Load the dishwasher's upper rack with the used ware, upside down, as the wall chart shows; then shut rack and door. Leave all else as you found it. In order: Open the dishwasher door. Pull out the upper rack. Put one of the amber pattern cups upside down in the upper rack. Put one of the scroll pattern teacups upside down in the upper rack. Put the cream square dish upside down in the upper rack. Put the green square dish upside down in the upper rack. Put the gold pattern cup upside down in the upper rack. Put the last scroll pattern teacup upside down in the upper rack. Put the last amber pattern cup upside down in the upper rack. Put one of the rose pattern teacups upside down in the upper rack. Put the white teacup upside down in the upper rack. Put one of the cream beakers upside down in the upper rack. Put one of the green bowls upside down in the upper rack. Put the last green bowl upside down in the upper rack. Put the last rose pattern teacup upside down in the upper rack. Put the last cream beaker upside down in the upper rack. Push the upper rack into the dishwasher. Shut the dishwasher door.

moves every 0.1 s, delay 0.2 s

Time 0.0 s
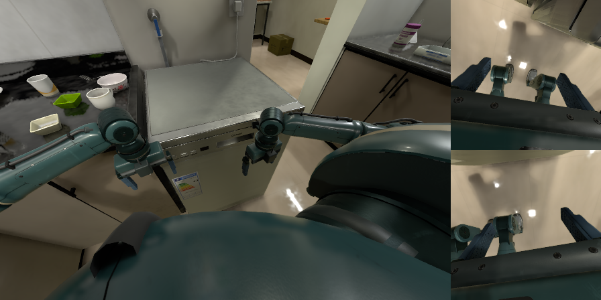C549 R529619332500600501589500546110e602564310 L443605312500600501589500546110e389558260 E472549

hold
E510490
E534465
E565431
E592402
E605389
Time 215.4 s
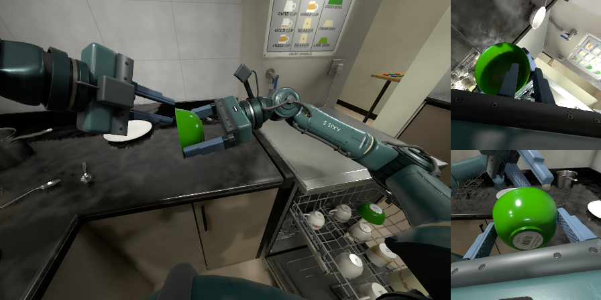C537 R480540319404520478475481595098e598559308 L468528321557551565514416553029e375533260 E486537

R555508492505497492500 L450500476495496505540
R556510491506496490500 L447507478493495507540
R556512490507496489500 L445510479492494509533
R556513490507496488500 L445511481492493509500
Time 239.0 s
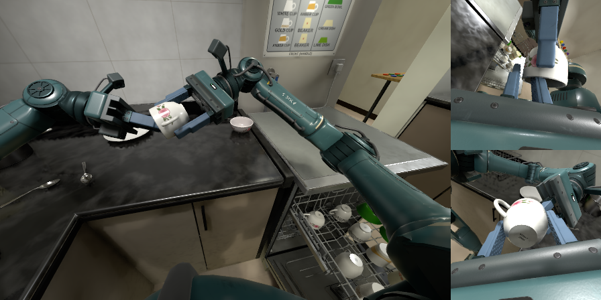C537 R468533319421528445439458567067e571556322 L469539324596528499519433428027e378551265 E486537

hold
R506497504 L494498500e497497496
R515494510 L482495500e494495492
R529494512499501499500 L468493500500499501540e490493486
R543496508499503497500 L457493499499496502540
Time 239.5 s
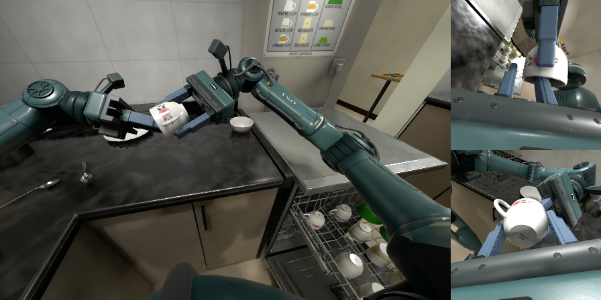C537 R470532320421528445439458567067e573555321 L467539324596528499519433428029e377550264 E486537

R552500501498506493500 L451495499498493505540
R554504495497510490500 L450499499498489508540
R553509492496512488500 L450503499497486510540
R553512490496512487500 L451505498496485511539
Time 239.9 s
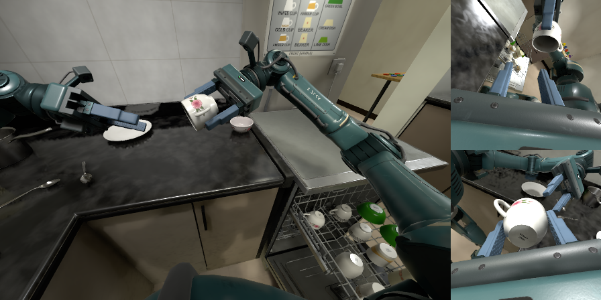C537 R489531322420532450441464572067e590554314 L449536324594533506528433431052e371546254 E486537

R553515488496513486500 L451506499496485511500e490488473
R553517487496513486500 L452506499496485511500e492488474
R552519487496513486500 L452506498496485511500e494490476
R552521488495513486500 L451507498496485511500e495493478
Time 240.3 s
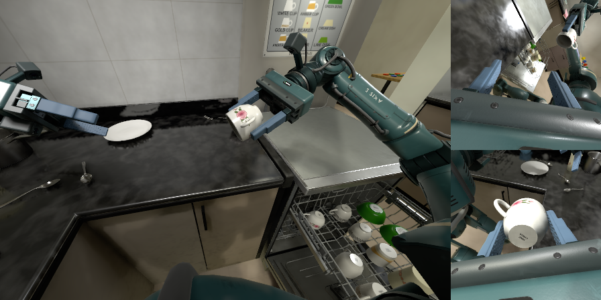C537 R511537318418545464451478584067e612549297 L428538323585547524552436443088e366542242 E486537

R551523488495513486500 L450507499497485511500e496494481
R551525488496513486500 L450507498497485512500
R550528488496513487500 L451507498496485511500
R549530488496513487500 L450507498496485511500
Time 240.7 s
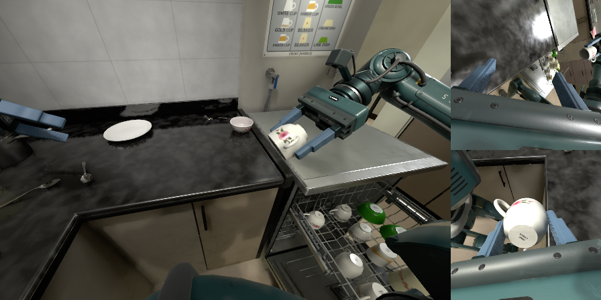C537 R533546313423559477466493594067e626540272 L406541323569561539573444460095e364540233 E486537

R548531489496513486500 L450507497496485511500
R547532490496513486500 L450507497497485511500
R546535491495513486500 L450507497497485511500
R544538492495513486500 L450507497496485511500
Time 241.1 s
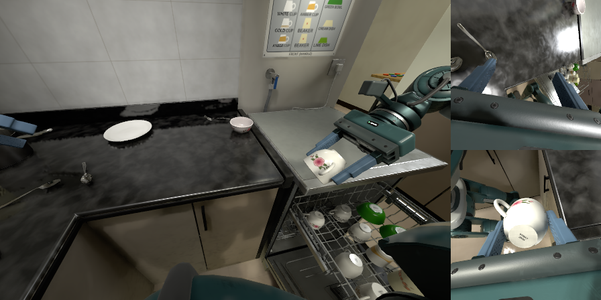C537 R554559308432572487485503599067e629528248 L385544322548573548587455481095e364539228 E486537

R543540494496513486500e494485475 L450508497496485511500
R541541495496513486500e495488481 L450509497496485511500e500496497
R539543496496513486500 L449508497496485512500
R537545497496513486500 L449507497497485512500
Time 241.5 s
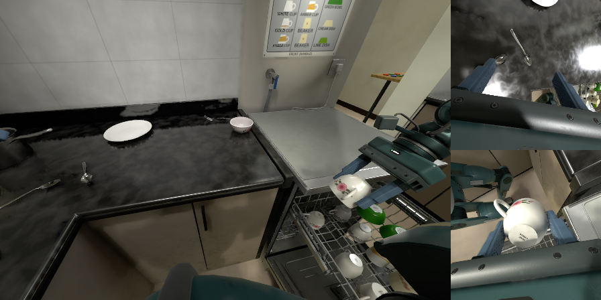C537 R573576305445583494506511599067e626521237 L364547320524582552595469504095e364538227 E486537

R535548499496513486500 L450509497497485511500
R532549501496513486500 L450510497496485511500
R528550503496513486500e503502519 L450511497496485511500
R525551505496514486500e504508525 L449512498497486510500
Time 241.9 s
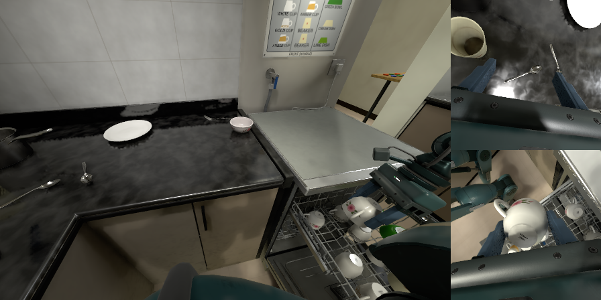C537 R588596304462592498527514595067e625517239 L342551319499586551595485526095e364537228 E486537

R522552507497513487500e505514528 L455513499498489508500
R519553508497511488500 L465515502498494505500
R515553511498509491500 L479512503499497503500
R510553513499505495500 L491506502500499501500
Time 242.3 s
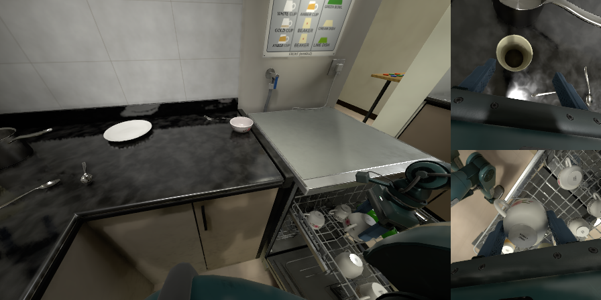C537 R598618307479598498548512587067e628523250 L322556318479587545590499544095e364537233 E486537

R506551514500502498500
R503548514500501499500
R501541513
R500532511
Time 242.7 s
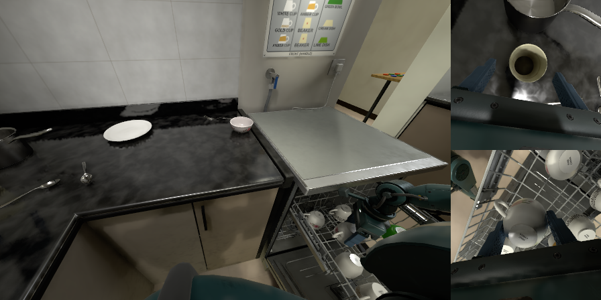C537 R602641312486599497554510583067e628537263 L318558319478587544589500545095e364537234 E486537

R500519507
R499508503
hold
hold
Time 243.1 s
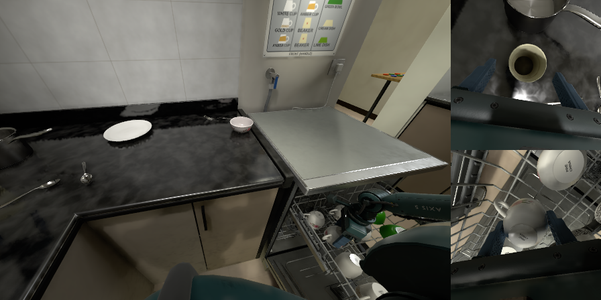C537 R602653316486599497555510583067e627544268 L318558319478587544589500545095e364537234 E486537

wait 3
R500499501
hold
R500499501
hold
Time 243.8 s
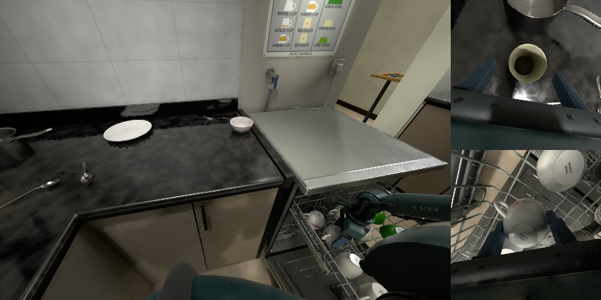C537 R602653316486599497555510583067e627544268 L318558319478587544589500545095e364537234 E486537

hold
R500510500 L500510504
R499520500 L500519509
R499524499 L499524512
R500521500 L497523511
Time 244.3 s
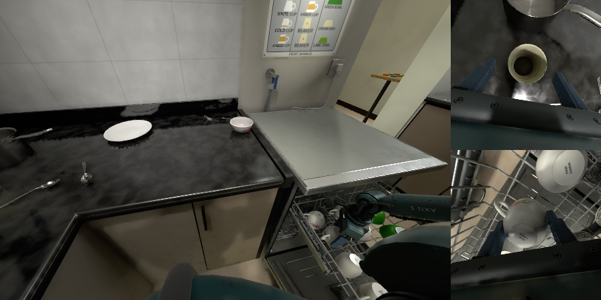C537 R602657316486599497555510583067e626547270 L318562321478587544589500545095e365538235 E486537

R500516500 L496519508
R499511500 L497513506
R500506500 L499506504
R500504499500500500504 L500502501
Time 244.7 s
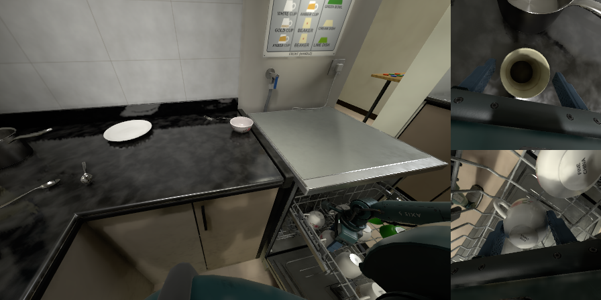C537 R602664317486599497555510583066e625551272 L317570325478587544589500545095e365541238 E486537

hold
R499502499500500500515 L500500500500500500494
hold
L500500500500500500494
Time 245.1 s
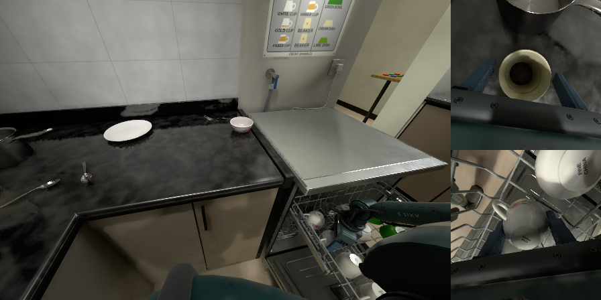C536 R602664317486599497555510583066e625552272 L316571325478587544589500545095e365541238 E486537

L500500500500500500494
hold
L500500500500500500494
hold
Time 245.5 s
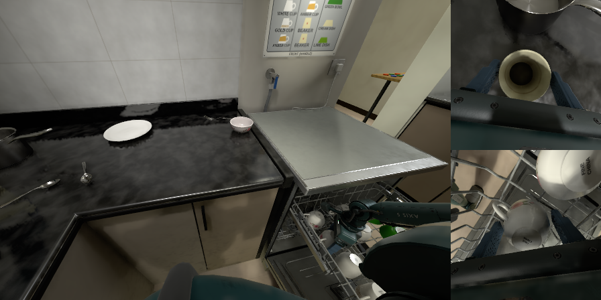C537 R601664316486599497555510583081e625552272 L316571325478587544589500545083e365541238 E486537

L500500500500500500494
hold
L500500500500500500494
hold
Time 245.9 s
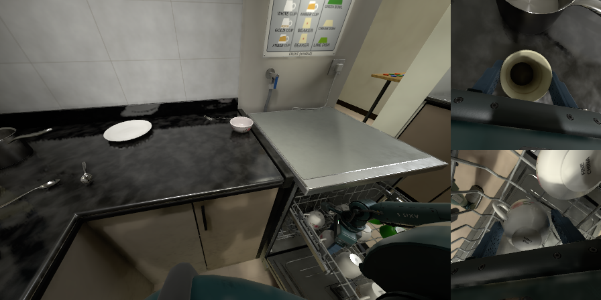C537 R601664316486599497555510583081e625552272 L316571325478587544589500545072e365541238 E486537

L500500500500500500494
R501499500 L500498500
R502490500 L500490500e501494501
R503478501 L501480500e501490503
R504464500 L508471500500500499500
R504455497 L517467499500499497500
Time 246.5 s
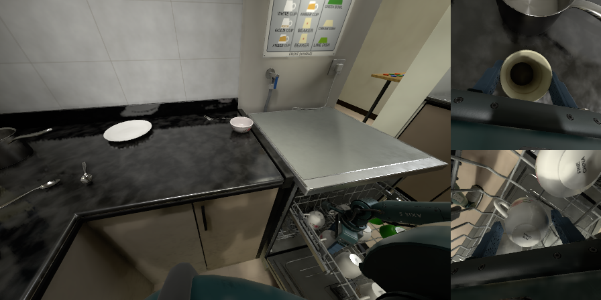C537 R602658317486599497555510583081e626549271 L317565325478587544589500545072e365539238 E486537

R503448490 L532469498499497493500
R500447484500499502509 L544476497498495488500
R496445482500497506500e502463466 L551483497497494485500
R492445483500496511500 L554487497497493483500
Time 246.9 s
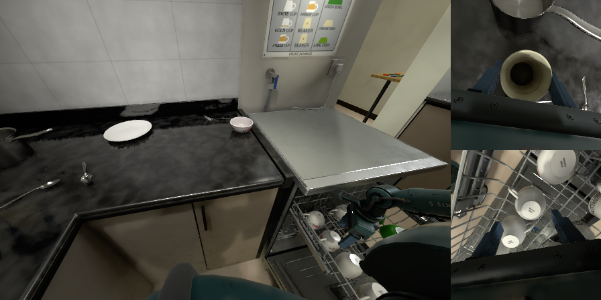C537 R603639313485599498554510583085e628533261 L329554324485589542587492548072e365535238 E486537

R488445485500495514500 L555490496497493483500
R485445487500495515500 L556491496497493483500e500498497
R481444489501495515500 L556493497497493482500e500499498
R479445490501494515500 L556493497497493482500e500499499
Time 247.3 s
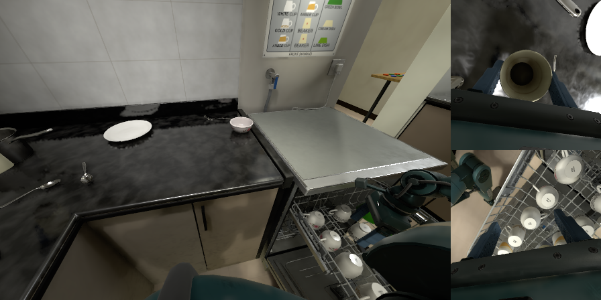C537 R599615306469595497546518587090e627521246 L352549323502592538578475558072e365534237 E486537

R475445492500494515500 L556494497497494482500
R472447495500494515500 L556494497497494483500
R468448497501494515500 L556495498497493483500
R465449499501495516500e501507491 L556495498497493482500
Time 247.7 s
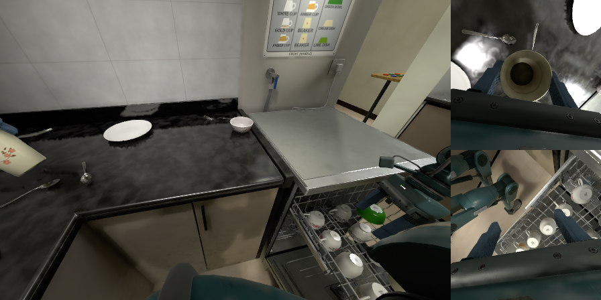C537 R589592302450587494534525590090e625516236 L375546321521591535564460566072e365534237 E486537

R462451502500495516500 L556495498497493482500
R460454505500494515500 L556495498497493482500
R456457507501494515500 L556495499497493482500
R453459509501495516500 L557496499497493482500
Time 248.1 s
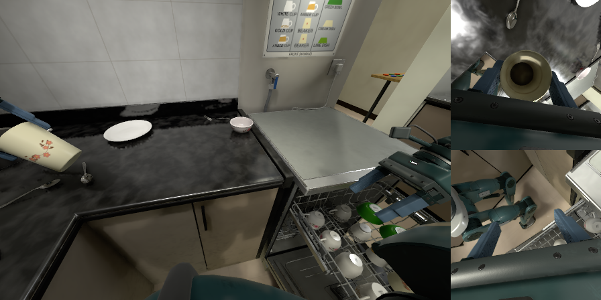C537 R574571302434574491521530593090e626519235 L399544320540585534545449574072e365536238 E486537

R452463511500495516500 L557496499497493482500e500501500
R451466513500495515500 L556496499498493482500
R450469515501495515500 L555496500498493483500
R449472516501495515500 L555496500497493483500
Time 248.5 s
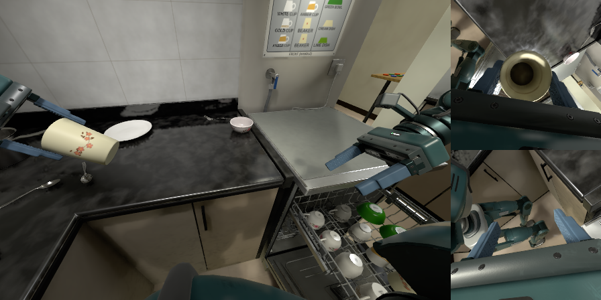C537 R553555306420559485506532594090e628526246 L423543319556575536524444579072e365537238 E486537

R448475518501495516500 L556497500497494482500
R448478519501495515500 L555497500498494482500
R447481521501495515500 L555497501498493482500
R447484522501495515500e476535558 L554498502497493483500
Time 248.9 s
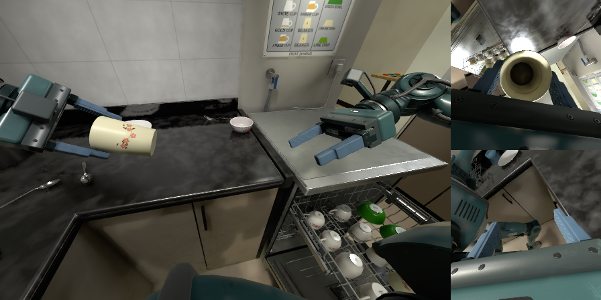C537 R532544313411541479492531595090e627539269 L446541319569561539502444583072e366539243 E486537

R447487522501496514500e470528554 L553500503497494485500
R449489522501497511500 L551501503498495487500
R457493520500498507500 L542503504499497491500e511496524
R468496516500500504500 L530504505500498496500
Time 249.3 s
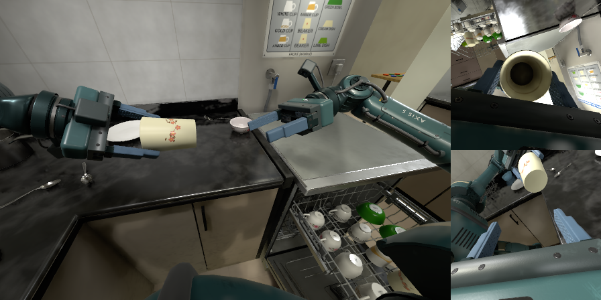C537 R509538322407523472479527594090e615552292 L469542319577546543483449585072e370540252 E486537

R482499509 L516503504
L506501501
hold
hold
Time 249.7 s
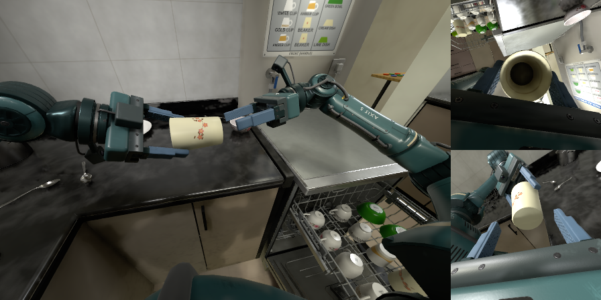C537 R501536326406520472478526594090e608555300 L477542321578544544480450584072e373537257 E486537

hold
hold
hold
R500501500 L499500501
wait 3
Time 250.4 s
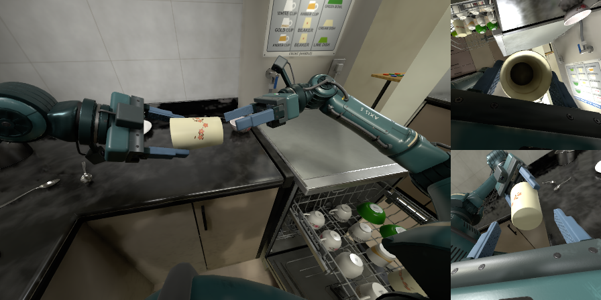C537 R501536326406520472478526594090e608555300 L477542321578544544480450584072e373538257 E486537

R492503498
R482505495500499501500
R472507491
R468508490500500501500
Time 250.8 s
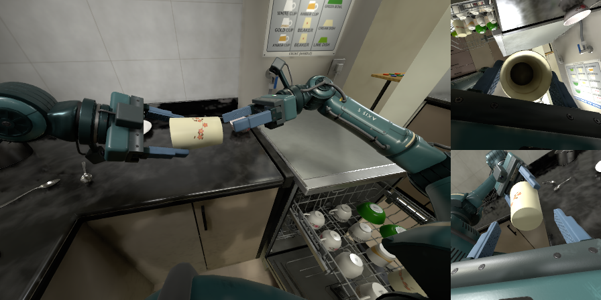C537 R497537325406520472477526594090e606556302 L477542321578544544480450584072e372538257 E486537

R471506491
R475505492
R481504494
R486503496
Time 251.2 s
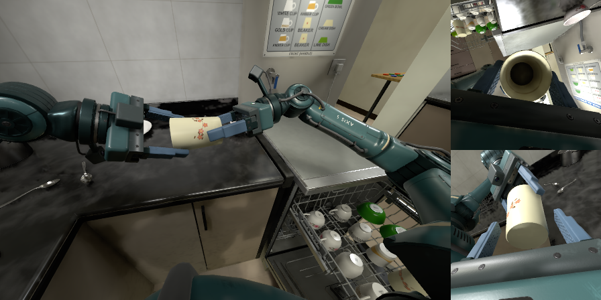C537 R485540322406519472477526594090e600557307 L477542321578544544480450584072e373538257 E486537

R493502498
hold
hold
R500500500500500500496
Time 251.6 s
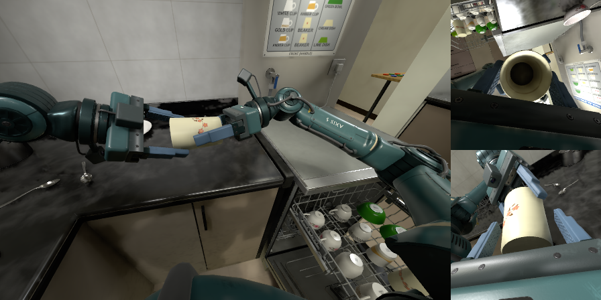C537 R481541321406519472477526594090e598558308 L477542321578544544480450584072e372538257 E486537

hold
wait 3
R501500500500500500496
R501500500500500500496
R500500500500500500496
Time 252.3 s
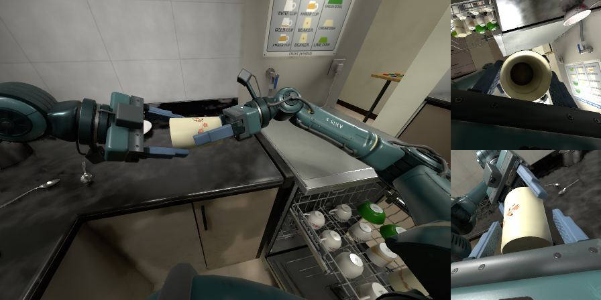C537 R481541320406519472477526594084e598558308 L477542321578544544480450584072e373538257 E486537

R500500500500500500496
R500500500500500500496
R500500500500500500496
R500500500500500500496
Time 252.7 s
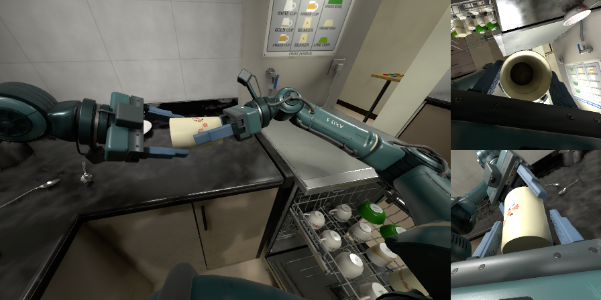C537 R481541321406519472477526594076e598558308 L477542321578544544480450584072e373538257 E486537

R500500500500500500496
R500500500500500501496
R500500500500500500496
R500500500500500500496
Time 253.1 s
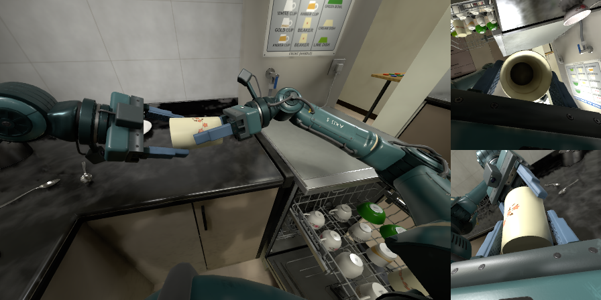C537 R481541320406519472477526594068e598558308 L477542321578544544480450584072e373538257 E486537

R500499500500500500496
hold
R500500500500500500496
L500500500
hold
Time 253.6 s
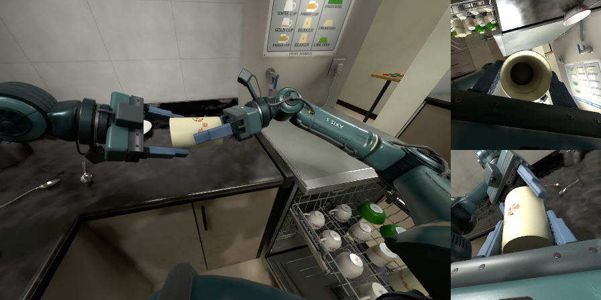C537 R481541320406518472477526594066e598558308 L477542321578544544480450584072e373537257 E486537

hold
L500500500500500499520
hold
hold
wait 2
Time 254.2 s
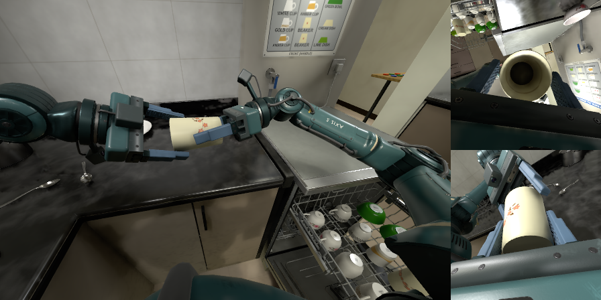C537 R481541320406518472477526594066e598558308 L477542321578543544480450584092e372538257 E486537

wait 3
B497500496
B487499483
B474497465
B462496449
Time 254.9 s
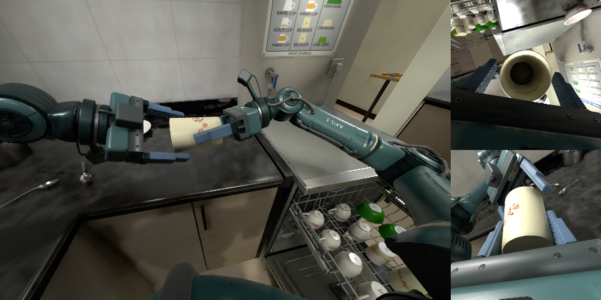C537 R481541320406519471477526594066e598558308 L477542321579543544479451584092e373538257 E486537

B454496439
B451497435
L500499499 B454497438
B462497448
